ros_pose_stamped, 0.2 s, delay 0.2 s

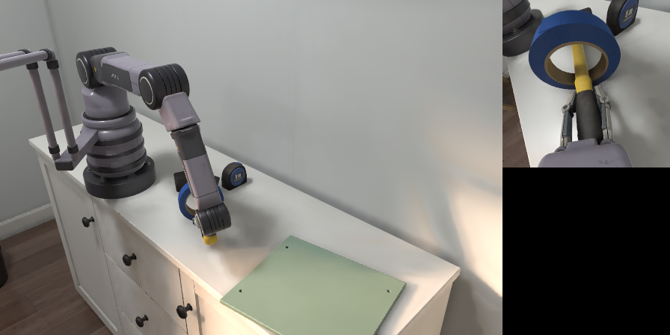R 279 -231 20, -24 79 -57, 96 29 0, 28. Camera 441 -1123 644, -4 88 -47, 100 3 -3
pose: {position: {x: 0.2787, y: -0.2312, z: 0.0201}, orientation: {x: -0.530, y: -0.711, z: -0.276, w: 0.371}}
gripper: {position: 0.0284}

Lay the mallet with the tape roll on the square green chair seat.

pose: {position: {x: 0.2789, y: -0.2321, z: 0.0380}, orientation: {x: -0.526, y: -0.706, z: -0.282, w: 0.381}}
gripper: {position: 0.0000}
